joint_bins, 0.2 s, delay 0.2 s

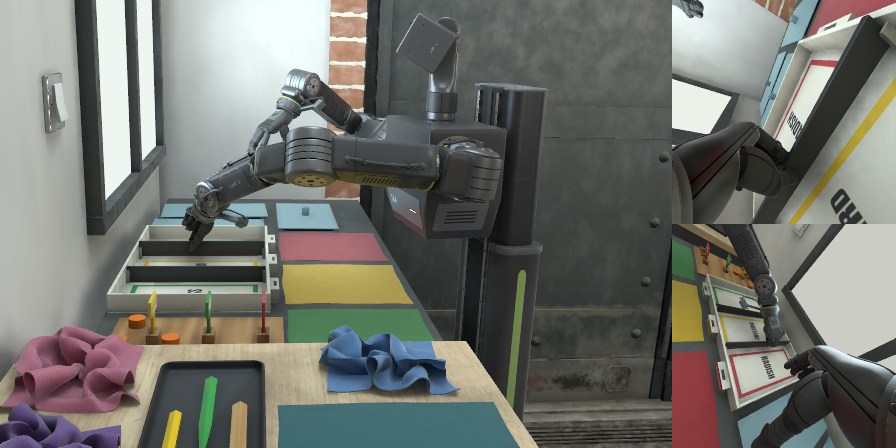R joints 130 99 -97 134 101 -81 13, 353 -321 212, 0 0 -100, 90 44 0, 81, tips 13 -10 103, 18 89 104, 3 90 105, -11 90 102, -24 88 86. L joints 98 0 -118 70 129 -19 -59, 563 -175 37, 40 -17 -90, 17 98 -11, 0, tips 13 -31 104, 21 -43 106, 5 -44 105, -8 -35 47, -18 -36 43. Torso joints 603. Base. Camera 679 1437 501, -26 -93 -25, -96 26 3

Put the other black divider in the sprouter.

128 128 128 128 128 128 128 255 128 128 128 128 128 128 128 128 128 128 128 128 128 128 128 127 128 128 127 127 128 128 0 128 128 128 128 128 128 128 128 128 128 128 128 128 128 128 128 128 128 128
